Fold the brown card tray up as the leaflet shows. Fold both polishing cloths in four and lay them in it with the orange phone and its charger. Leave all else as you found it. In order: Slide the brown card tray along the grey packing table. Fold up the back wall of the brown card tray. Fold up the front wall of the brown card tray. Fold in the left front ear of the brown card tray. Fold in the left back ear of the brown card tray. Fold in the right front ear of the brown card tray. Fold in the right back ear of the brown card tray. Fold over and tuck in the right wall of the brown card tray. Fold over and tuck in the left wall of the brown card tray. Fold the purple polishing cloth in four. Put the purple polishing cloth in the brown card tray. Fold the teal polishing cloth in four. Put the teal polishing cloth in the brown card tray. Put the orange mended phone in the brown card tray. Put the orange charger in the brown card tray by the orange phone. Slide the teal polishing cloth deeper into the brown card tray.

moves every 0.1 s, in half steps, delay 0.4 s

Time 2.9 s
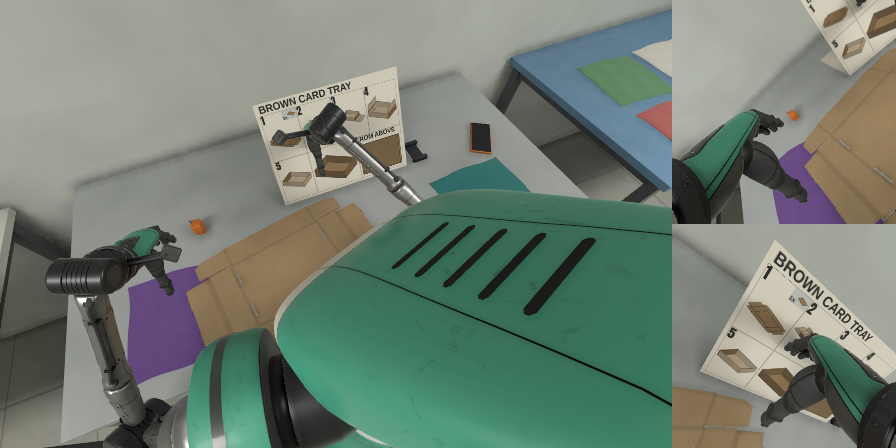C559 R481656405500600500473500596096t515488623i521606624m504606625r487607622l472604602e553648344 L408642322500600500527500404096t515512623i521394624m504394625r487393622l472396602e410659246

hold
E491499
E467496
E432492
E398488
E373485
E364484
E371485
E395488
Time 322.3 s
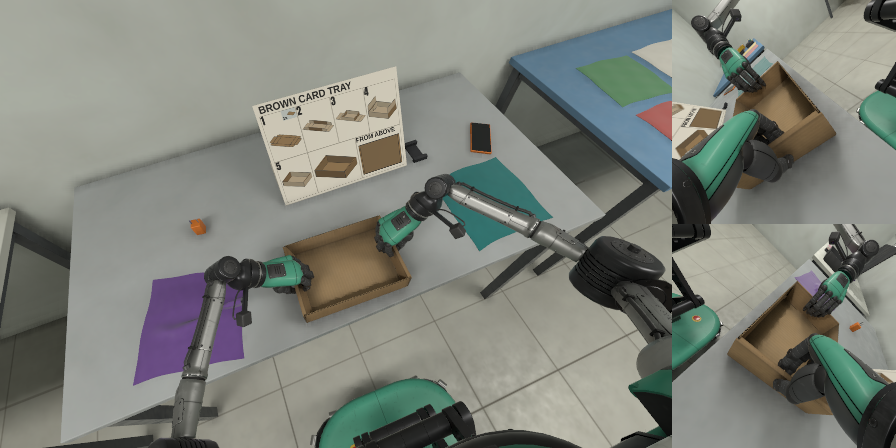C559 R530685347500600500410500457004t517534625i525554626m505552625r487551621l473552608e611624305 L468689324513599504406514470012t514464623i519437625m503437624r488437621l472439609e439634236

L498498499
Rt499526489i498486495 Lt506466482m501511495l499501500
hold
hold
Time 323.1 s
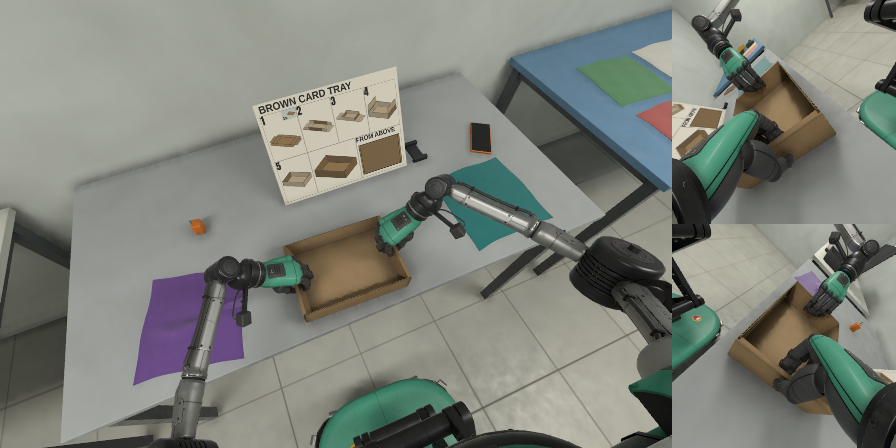C559 R530685347500600500410500457004t516535624i520554626m505553625r487552622l473552608e611624305 L467689324513599504406514470011t514463623i519438625m504438624r488438620l471439609e439634236

Lt505465481i499523490r500503499
Lt505465481i499522490m500511495r500503499l500503500
Ri498487494
Lt505467482i500522490l500504499
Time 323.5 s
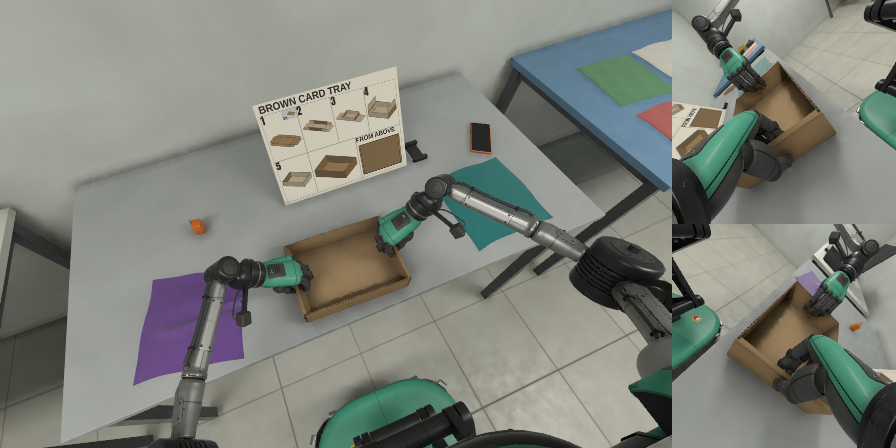C559 R530685347500600500410500457004t516535624i524554626m505553625r487551622l473552608e611624305 L467689324513599504406514470008t515462623i521440625m504440624r488439621l471441609e439634236

Li502523490l502505499
hold
hold
Li498521490m501510496r500502500l500504499
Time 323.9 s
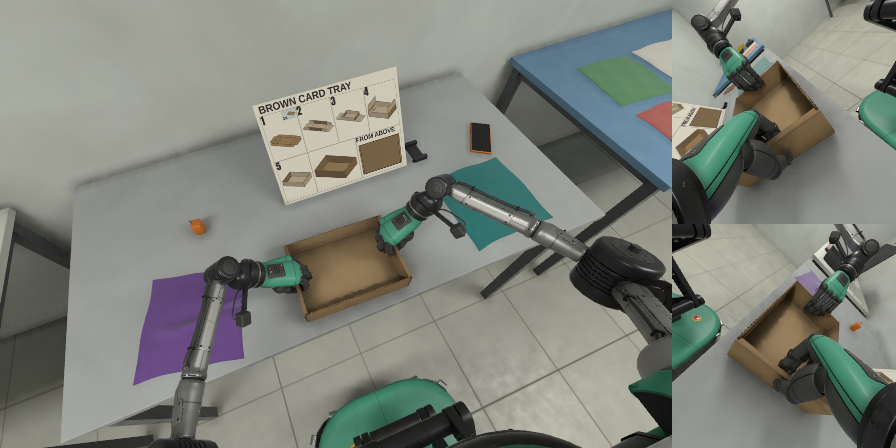C559 R530685347500600500410500457004t516534624i521554626m505553625r487551622l473552608e611624305 L467689324513599504406513470003t514460622i517442624m503442624r488441620l470441610e439634236

hold
hold
Lr500503499l501503499
hold
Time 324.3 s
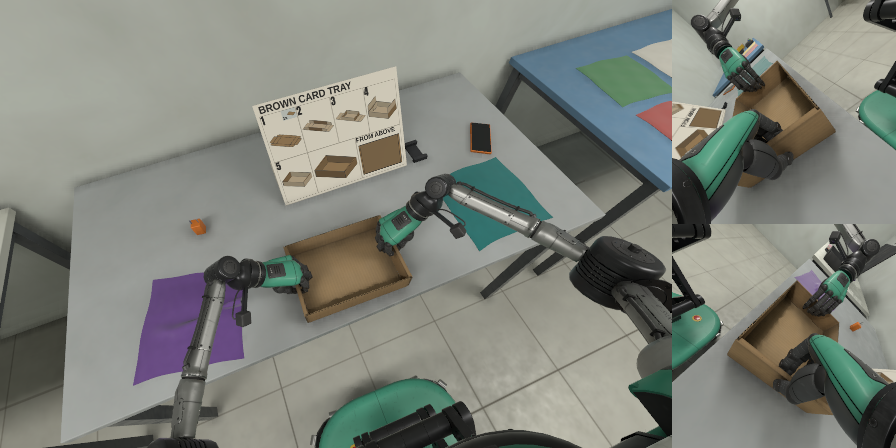C559 R530685347500600500410500457004t515534624i520554625m505553625r487551622l473552608e611624305 L467689324513599504406513470003t516461623i523443625m503442623r488441620l472442610e439634236

hold
hold
hold
Lt504467482i501522489m501509496l501504499
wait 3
L502502501499498502500
L502504501499498504500
L502506501498498506500
L502506501498498506500
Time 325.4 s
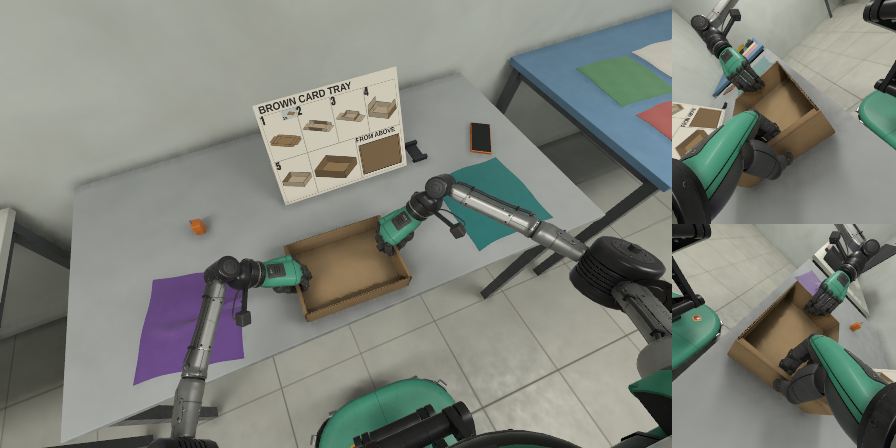C559 R530685347500600500410500457004t515534624i520554625m505553625r487551622l473552608e611624305 L467689324513599504406514470003t515461622i519443625m503442624r487442621l471442610e439634236

L502508501498498506500
L502510501498500506500
L502512501498500506500
L502514501498498506500
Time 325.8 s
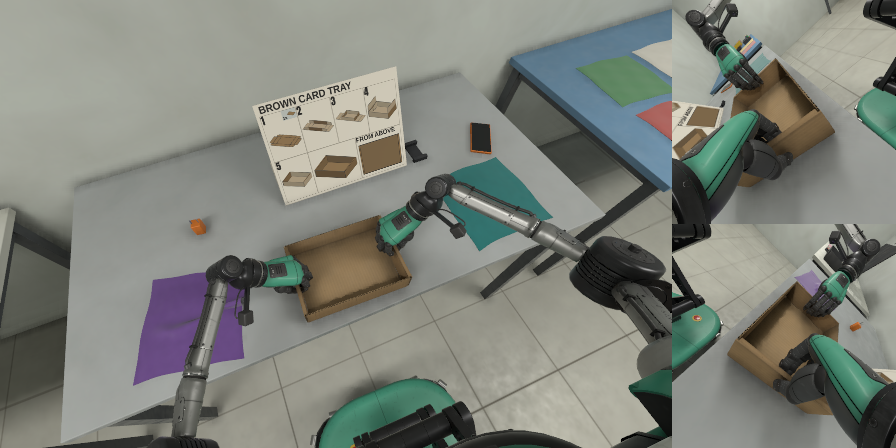C559 R530685347500600500410500457004t515534624i520554625m505553625r487551622l473552608e611624305 L467689324509600503405510469003t515461623i519443625m503443624r488442620l471443610e439633236

L502518501496498505500
L502520501496498505500
hold
Lt506463479i501520491l502501500
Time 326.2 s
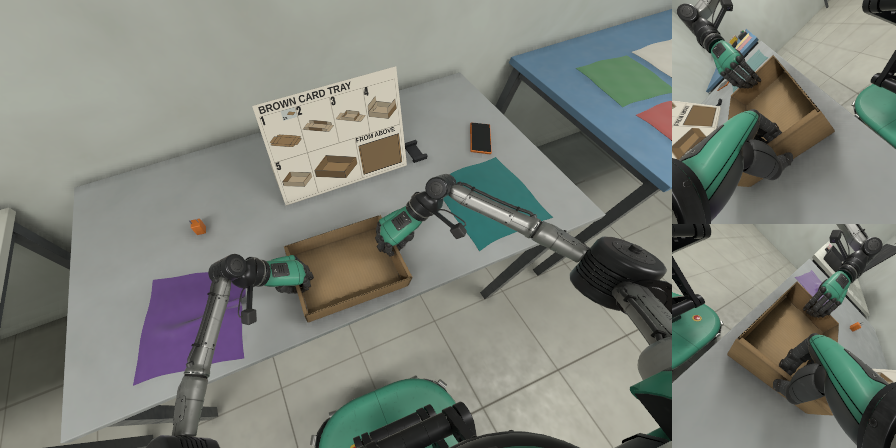C559 R531685347500600500410501457004t515534624i520554625m505552625r487551622l473552608e611624305 L467690324506600503405506469003t515461623i519443624m503443624r488442620l471443609e439633237

Ri500486494m500490495 L500520500497500501500
hold
L500518500t504472486i503517493m501507497l501502499
Ri498489496 L500516500t501490496i502506498m500502499r500501500l500501500
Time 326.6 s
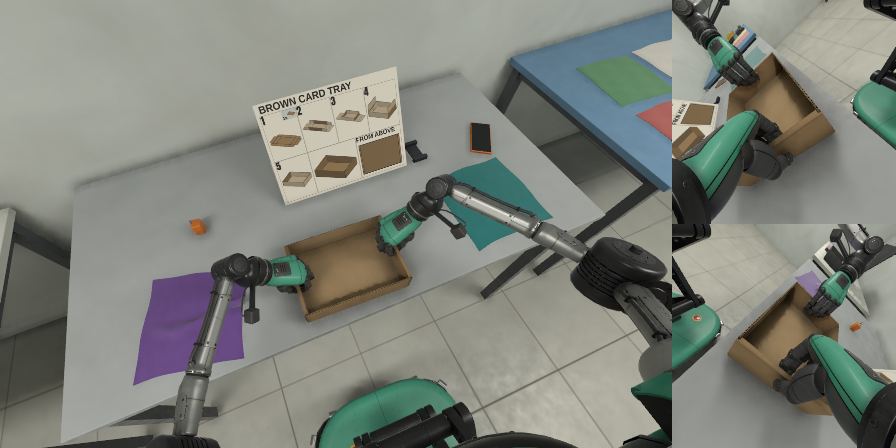C559 R531685347500600500410501457004t515534624i520554625m505552625r487551622l473552608e611624305 L468690324504600502405504469003t515461623i518443624m503443623r488443620l471443609e439633237

L500514500t500501500i501500500m500499500r500499500l500499500
L500510500t500501500i500499500r500498500l500498500
Ri498487495 L500506500497498501500t500501500i499498500m500498500r500497500l500497500
L500498500t500501500i499497500m500497500r500497500l500497500
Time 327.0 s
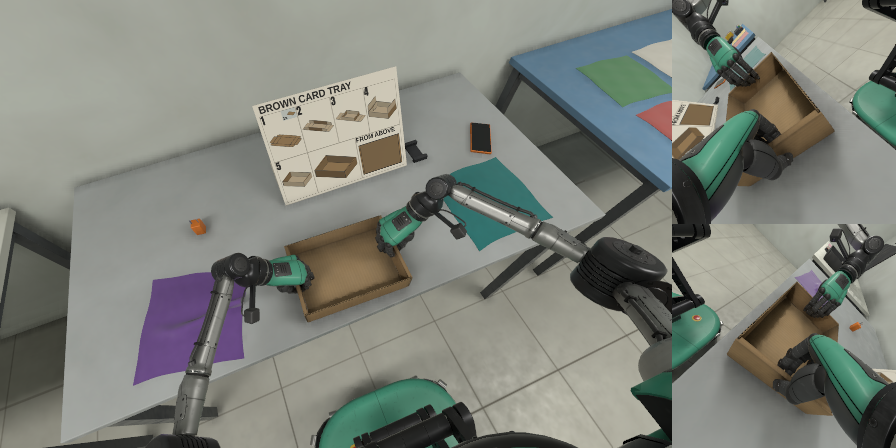C559 R531685347500600500410501457004t516534624i523554626m505552625r487551621l473552608e611624305 L468690324503600502405504469004t515462623i517443624m504443623r488443620l472443609e439633237

L501494498499500502500t500506500i499494500m500493500r500494500l500493500
L503492499t500510500i502491500m500492501r500492501l501491500
Ri499486494r501495498 L501490498499500502500t501510501i502493501l500492500
L500484500t500505501i503496501m501496501l500494500
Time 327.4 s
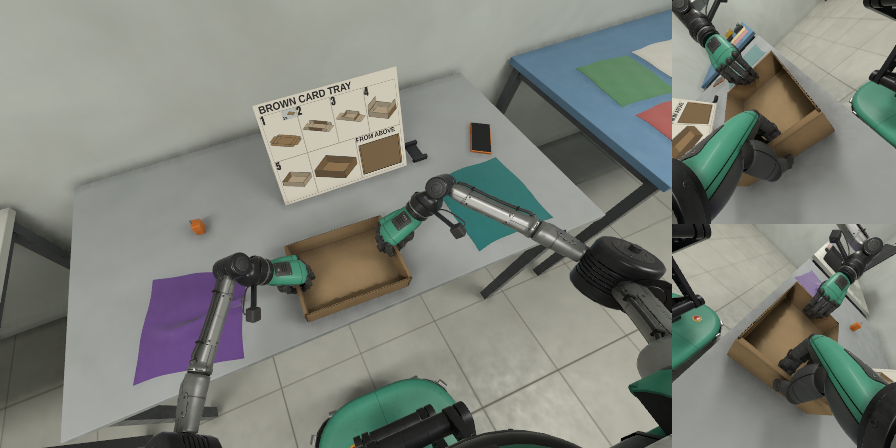C559 R530685347500600500410500457004t516534624i521554626m505552625r487551621l473552608e611624305 L468690324503600501405503469009t515465623i517441624m503441623r488440620l472440610e439633237

L500476500i503499501
L500466500
L500460500499500502500m500500501r500499500
L498458499
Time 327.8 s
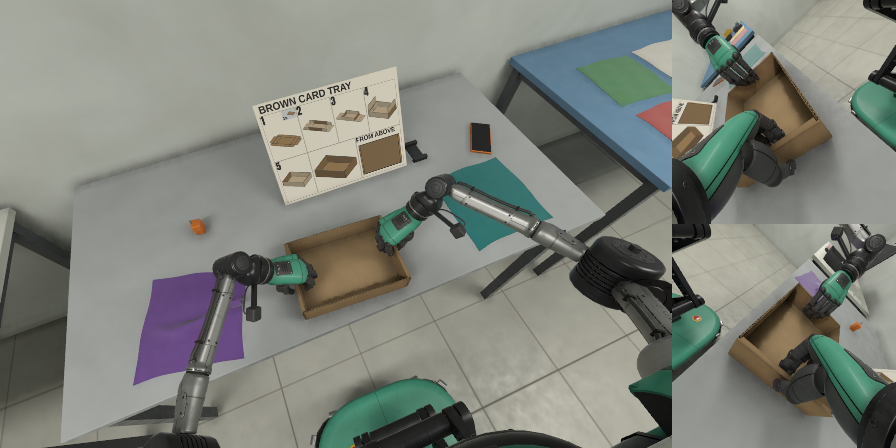C559 R530685347500600500410500457004t516534624i520554626m505552625r488550621l473552608e611624305 L468688324502600500405502469027t515475624i519432625m504433624r488432621l472431610e439632237

L500460500e489482502
L500464500499500502500
L498470499
L491482497
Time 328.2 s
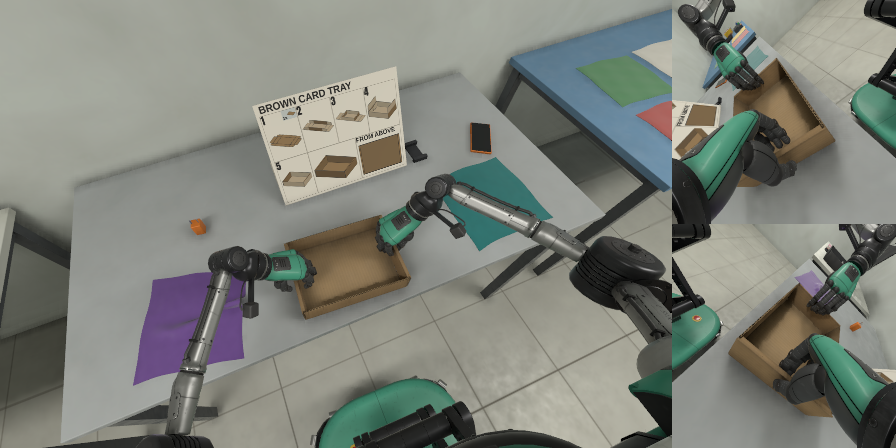C559 R530685347500600500410500457004t516534624i520554626m505552625r488550621l473552608e611624305 L468680324501600500405501468028t515475624i521432626m504432625r487431621l472429610e437630237

L483492494
L479496492
L481498493
L489498496
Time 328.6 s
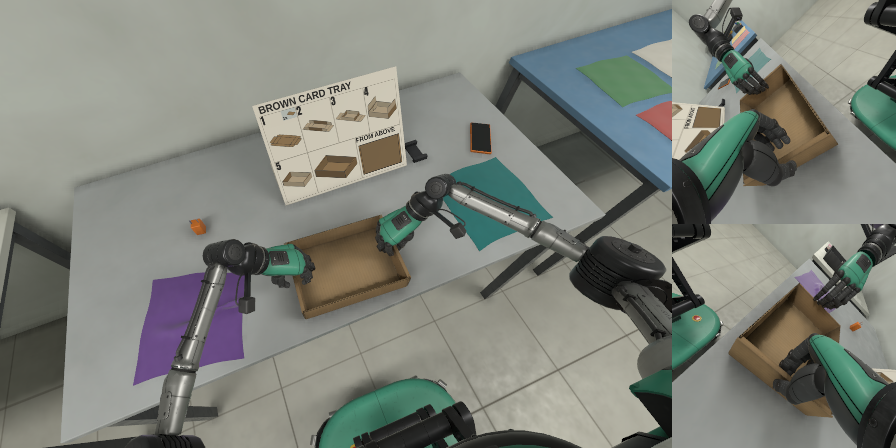C559 R530685347500600500410500457004t516534624i520554626m505552625r488550621l473552608e611624305 L467675324500600500405500469028t515475624i521432626m504432626r487431621l472429610e435628237

L494500498
hold
hold
Ri500485493 L497502503
